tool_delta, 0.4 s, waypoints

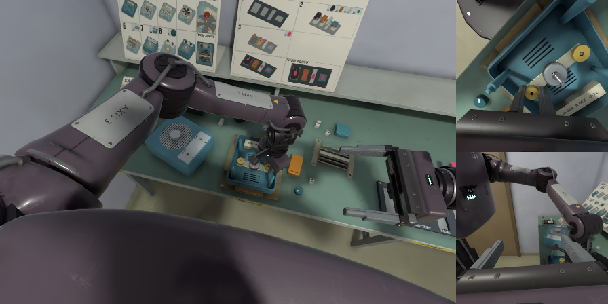R 222 341 141, -96 21 19, 19 -5 98, 110. L 146 654 318, 0 100 0, -48 0 88, 23. Base. Camera 704, 0 86 50, 100 0 0

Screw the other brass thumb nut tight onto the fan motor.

R500500500 L500500502500500610492 B500500500
